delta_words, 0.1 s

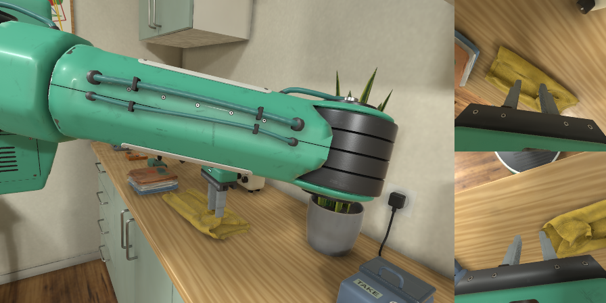R -4 316 636, 0 100 0, -47 0 88, 34. L -15 302 946, -14 98 -11, 89 8 -45, 34. Camera 436, 2 25 97, 100 -8 0

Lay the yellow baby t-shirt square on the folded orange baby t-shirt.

R away 1 tipaway 0 L right 1 near 2 tipaway 0
